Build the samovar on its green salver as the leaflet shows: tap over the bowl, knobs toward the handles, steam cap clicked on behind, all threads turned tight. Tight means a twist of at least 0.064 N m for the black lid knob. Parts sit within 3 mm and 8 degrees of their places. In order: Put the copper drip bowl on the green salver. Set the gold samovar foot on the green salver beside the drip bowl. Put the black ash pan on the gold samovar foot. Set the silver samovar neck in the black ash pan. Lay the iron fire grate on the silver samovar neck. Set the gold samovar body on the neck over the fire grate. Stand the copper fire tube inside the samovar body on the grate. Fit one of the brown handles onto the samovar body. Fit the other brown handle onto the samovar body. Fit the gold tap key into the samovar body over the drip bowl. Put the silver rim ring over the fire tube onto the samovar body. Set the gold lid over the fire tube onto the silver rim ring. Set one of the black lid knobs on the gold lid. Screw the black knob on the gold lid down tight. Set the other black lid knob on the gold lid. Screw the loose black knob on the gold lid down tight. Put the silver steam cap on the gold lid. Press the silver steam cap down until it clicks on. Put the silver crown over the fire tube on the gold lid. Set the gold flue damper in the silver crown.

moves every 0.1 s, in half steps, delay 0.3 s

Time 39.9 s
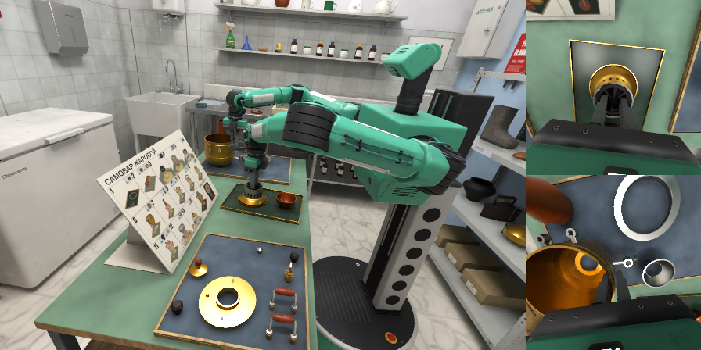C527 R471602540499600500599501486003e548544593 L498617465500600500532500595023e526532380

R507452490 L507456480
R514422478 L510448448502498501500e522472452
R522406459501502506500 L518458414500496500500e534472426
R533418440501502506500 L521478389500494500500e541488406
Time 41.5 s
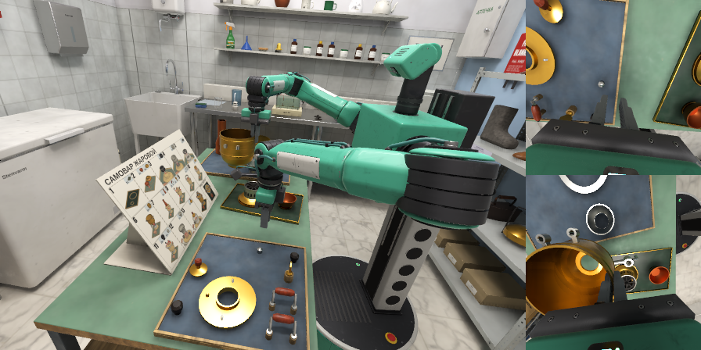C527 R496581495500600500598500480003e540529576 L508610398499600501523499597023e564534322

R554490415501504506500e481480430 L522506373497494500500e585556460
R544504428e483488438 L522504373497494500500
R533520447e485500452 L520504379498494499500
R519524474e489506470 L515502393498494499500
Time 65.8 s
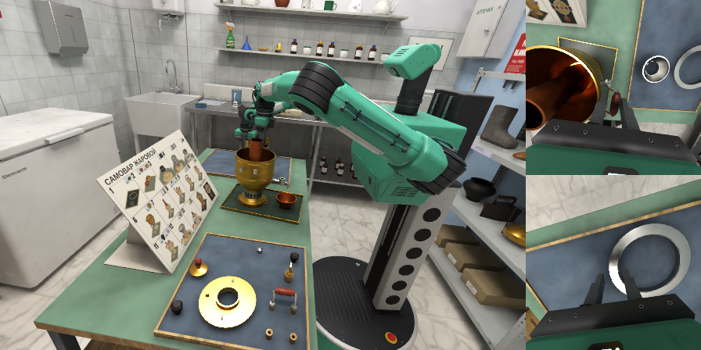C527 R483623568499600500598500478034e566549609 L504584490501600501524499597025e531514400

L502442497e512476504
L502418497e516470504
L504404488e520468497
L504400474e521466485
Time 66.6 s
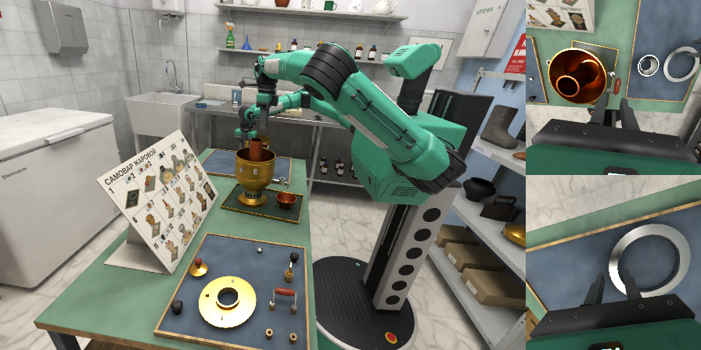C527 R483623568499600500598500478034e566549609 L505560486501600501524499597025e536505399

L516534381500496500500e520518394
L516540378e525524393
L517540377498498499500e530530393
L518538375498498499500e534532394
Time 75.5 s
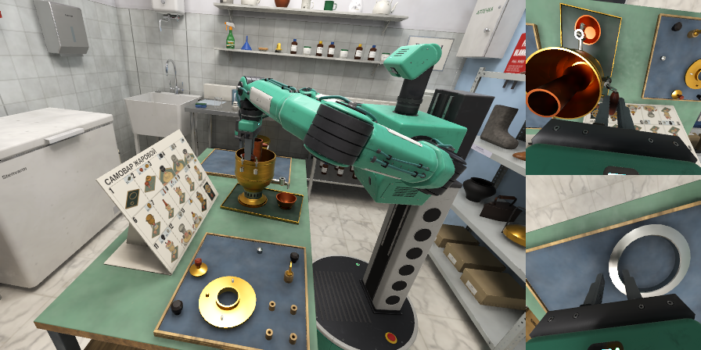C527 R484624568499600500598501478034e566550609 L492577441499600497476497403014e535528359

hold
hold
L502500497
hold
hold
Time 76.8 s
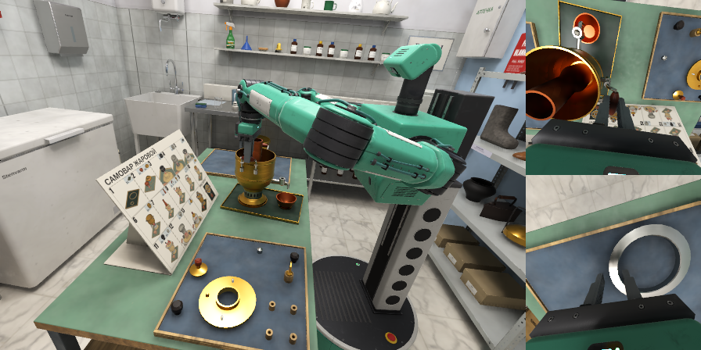C527 R484624568499600500598500478034e566550609 L492579440499600498476497403014e535530358

L502508497
L502508497
L501508498
L501506498
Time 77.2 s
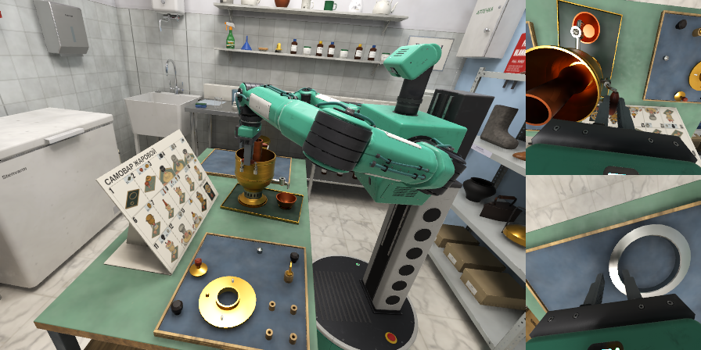C527 R484624568499600500598500478034e566550609 L492582440499600498476498403014e534531358

L502504497
L502502497
hold
hold
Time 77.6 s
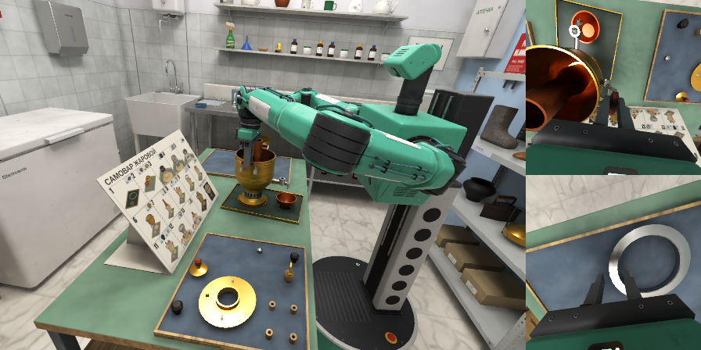C527 R484624568499600500598500478034e566550609 L492583440499600498476497403014e534532358

L501502498500500500511
hold
hold
L504498498
L504486498
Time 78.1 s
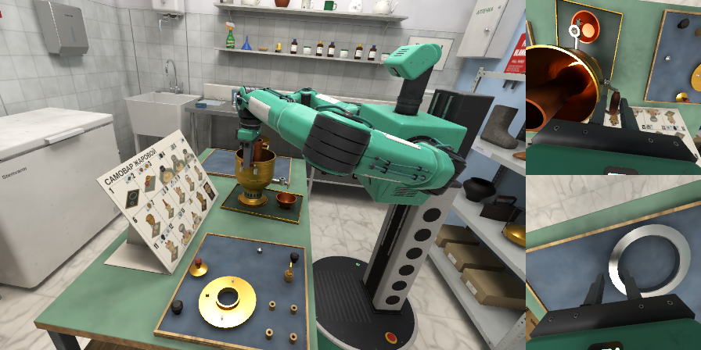C527 R484624568499600500598500478034e566550609 L492584440499600498476498403024e534532358

L502466497500498500500e504480505
L507446487500486500500
L514430473500468500500
L520440458502450501500
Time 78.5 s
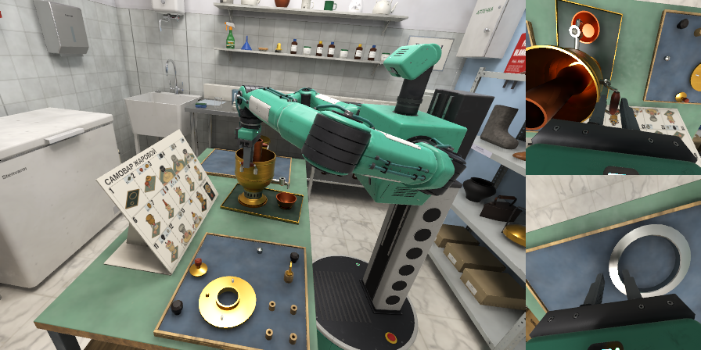C527 R484624568499600500598500478034e566550609 L492582440499600498476498403025e534532358

L526470447502438501500e532482459
L528500441500430500500e534490453
L529520439500426500500e534500453
L528530441500426500500e533508450
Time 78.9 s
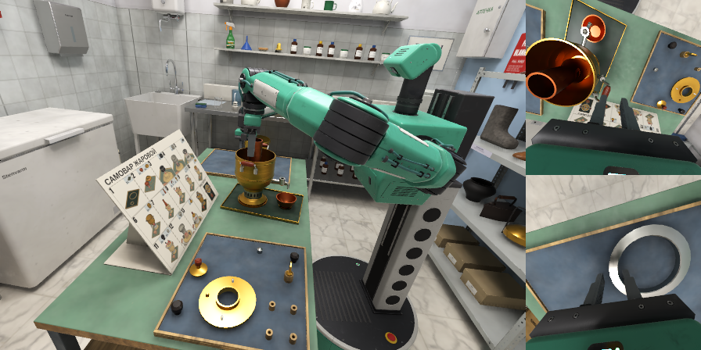C527 R484624569499600500598500478034e566549609 L494571436499600498497498400025e538526354

L529534439501428498500e533514450
L529534439501428498500e535514451
L530536441500426500500e537518452
L529536442500426500500e540514455
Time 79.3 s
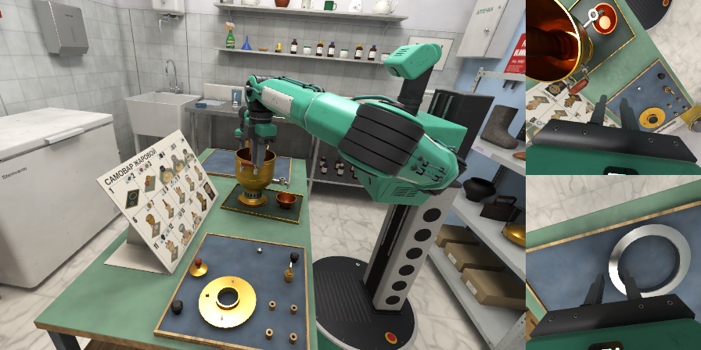C527 R484624568499600500598500478034e566550609 L500575422500600498553498416025e546525343

L528536441500426500500
L528536441500426500500
L528536441500426500500
L529536442500428500500e545520458
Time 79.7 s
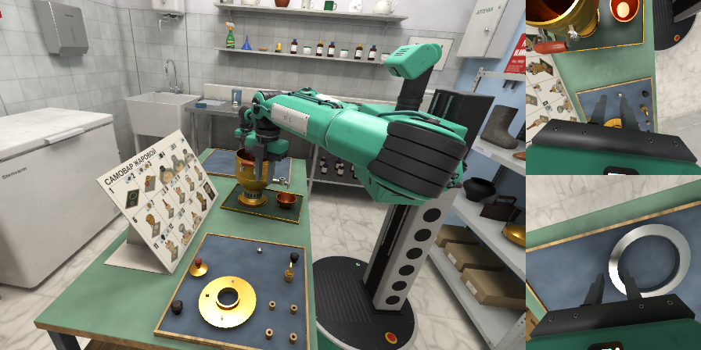C527 R484624568500600500598500478034e566549609 L505582411501600499586499449025e555528332

L529536442499428502500e547518462
L529536442499426502500e550520462
L528536441500426500500
L526536443500426500500
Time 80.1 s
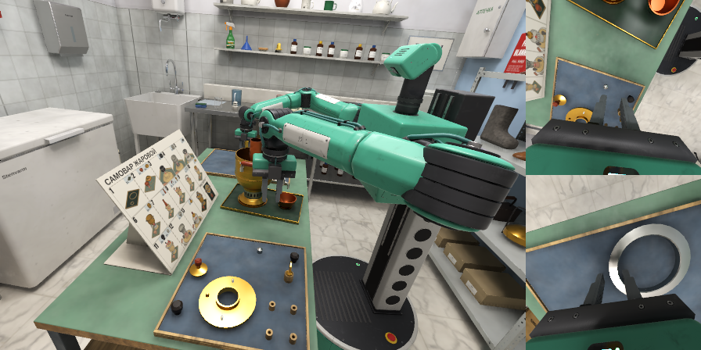C527 R484623568499600500598500478034e566549609 L511591397501600500600499507025e564533322

L528536441500426500500
L529536442500428500500
L529536442500428500500e554526473
L526536443499428502500
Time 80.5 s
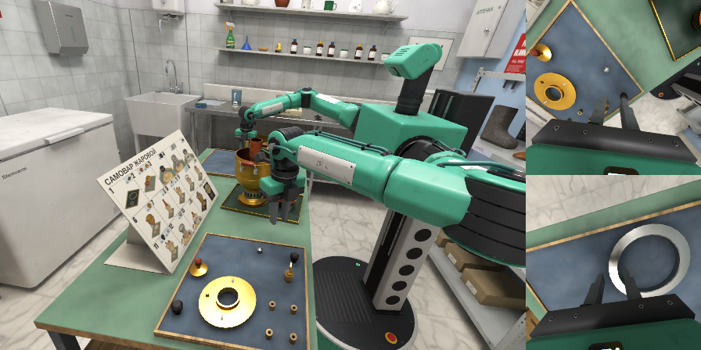C527 R484624568499600500598500478034e566549609 L516599384500600501581499558025e575538314

L526534443499428502500
L524532453500440500500
L518526468500460500500
L509518484498478499500
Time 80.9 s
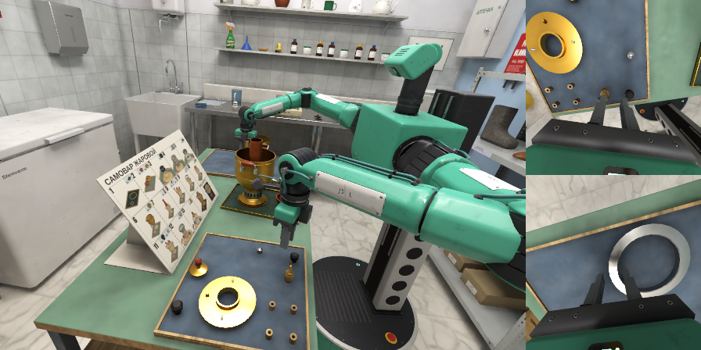C527 R484624568499600500598501478034e566549609 L521607372499600501541500591025e588545308

hold
L502500501500498500500
hold
L503498500
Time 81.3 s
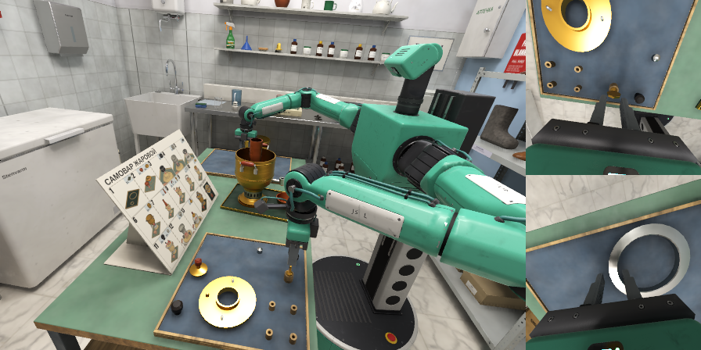C527 R484623568499600500598501478034e566550609 L524612366500600500515500599025e595550305

L503498500500500500520
hold
hold
hold
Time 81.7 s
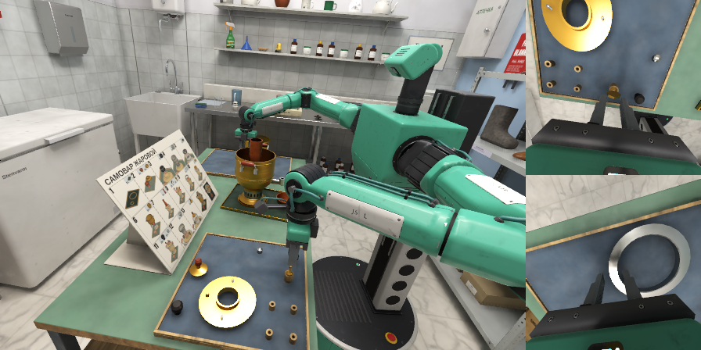C527 R484624568499600500598500478034e566550609 L524612366500600501515500599025e595550305

L502504501
L502514501
L502526501
L502532501
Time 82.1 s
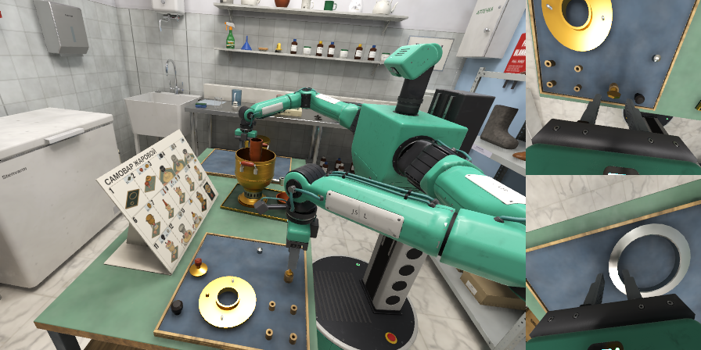C527 R484624568499600500598500478034e566550609 L524612366500600501514500599045e595550305

L502532501
L502526501
L501514498
L501506498
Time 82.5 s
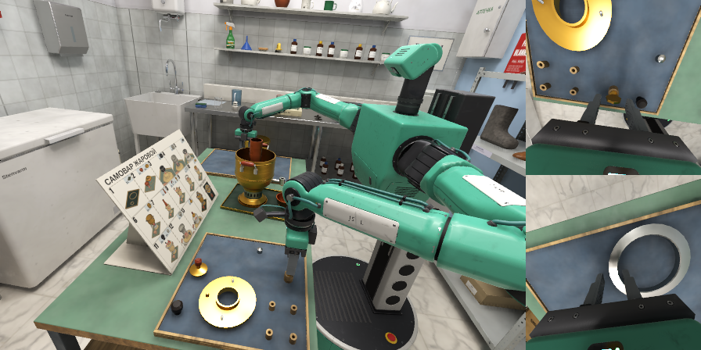C527 R484624568499600500598500478034e566550609 L524618366500600501514500599045e594551305

hold
L502498501
hold
hold
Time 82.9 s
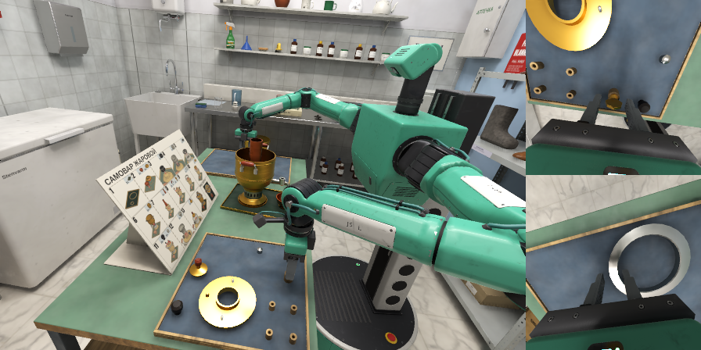C527 R484624568499600500598501478034e566549609 L524621366500600501514500599045e594552305

hold
L503498502
L502498504
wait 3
L503498500500500500460
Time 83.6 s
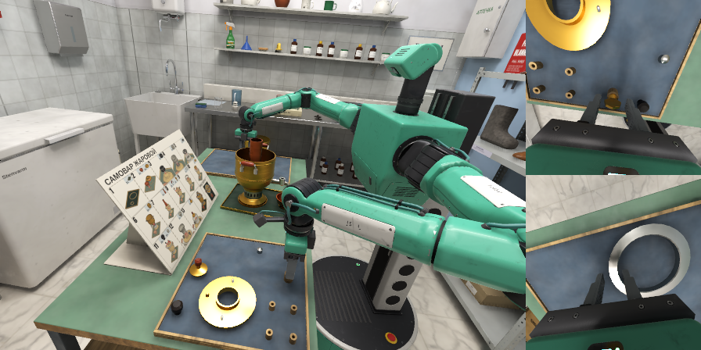C527 R484624568499600500598501478034e566550609 L524621367500600501514500599045e593552305

L503498500500500500460
L501498498500500500460
L500498500500500500490
L500488500499500502490
L502472501499500502490
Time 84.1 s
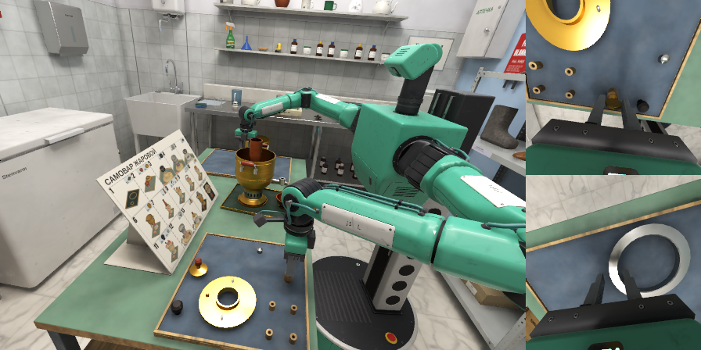C527 R484624568499600500598500478034e566550609 L524621367500600501514499599030e593552305

L502446504e498484503
L501422508e499478502
L502408521e487470508
L501408540501502498500e471462513
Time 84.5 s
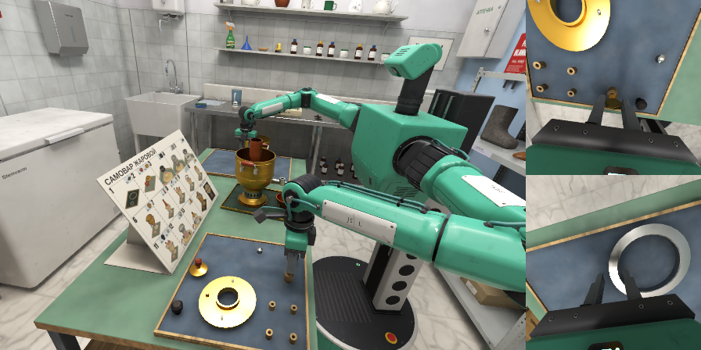C527 R484624568499600500598500478034e566550609 L524618367500600500514500599030e594551305

L500422564e453454521
L501444584500502500500e436450530
L500464599500504500500e425448539
L501476609500504500500e415448550
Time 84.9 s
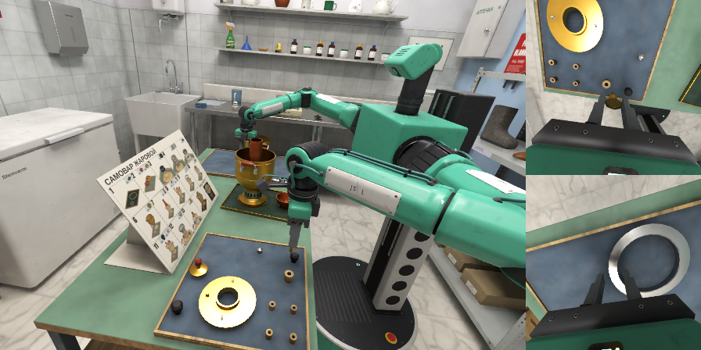C527 R484623568499600500598501478034e566550609 L524601371499600501515500599030e592546306

L502484617500504500500e410448561
L501486622500504500500e408448569
L500486623502504501500e410452578
L501486622503506500500e414456586
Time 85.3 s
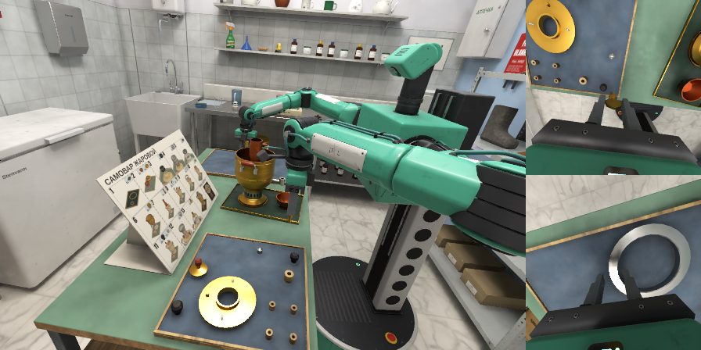C527 R484624568500600500598500478034e566549609 L524592394500600500517500598030e577535314

L501488622e416462592
L501486622502504501500e422466599
L498486622502504501500e430468605
L500486620502504501500e436474609
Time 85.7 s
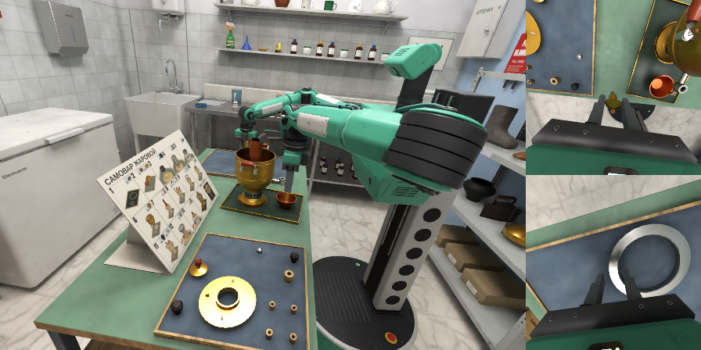C527 R484624568499600500598500478034e566549609 L525590420500600500521500598030e558524331

L501490612502504501500e445482603
L502498597502504501500e455490591
L501508567e468500565
L501518533e480508535
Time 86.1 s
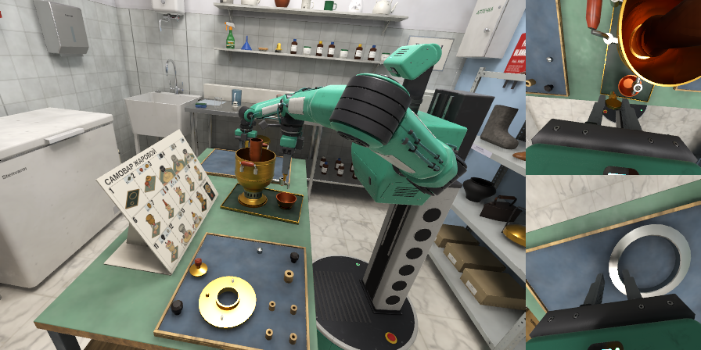C527 R484624568500600500598500478034e566550609 L525587446500600500524500597030e544516353

L501518508e489510512
Le495508504
hold
L501498498500502500500
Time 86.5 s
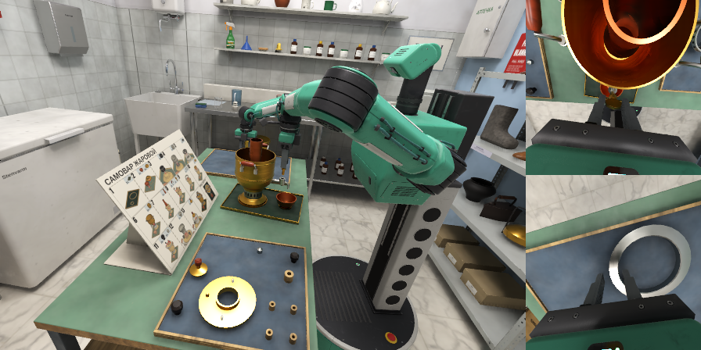C527 R484624569499600500598500478034e566549609 L525589459500600500525500597030e537515368

hold
hold
R501500498 L502500497502498501500
R504504498 L501502496503498500500
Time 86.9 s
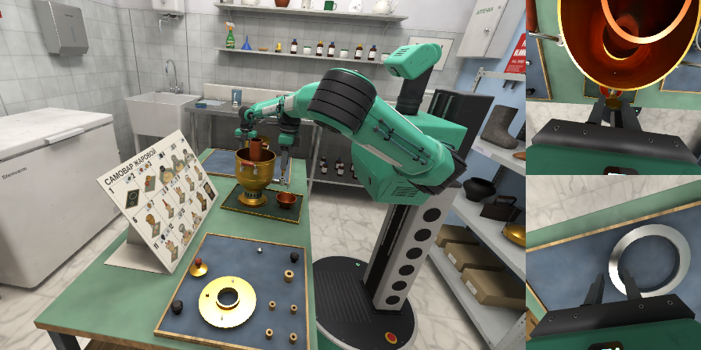C527 R484624568499600500598500478034e566549609 L525590459500600500526500597030e536516368

R504506498 L501506496504498498500
R503506500 L501508496504496498500
R501508498 L502508497
R501508498 L503508500502500501500
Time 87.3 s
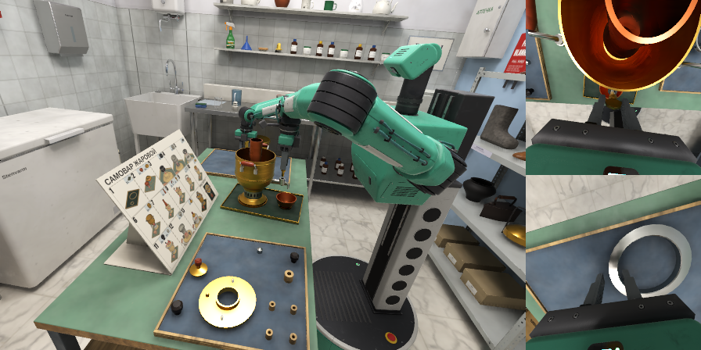C527 R484625568499600500598500478034e566550609 L525591459500600501525499597030e536516367

R501508498 L503508500
R502508497 L502508497
R502508497 L502510497
R504506498 L501510498
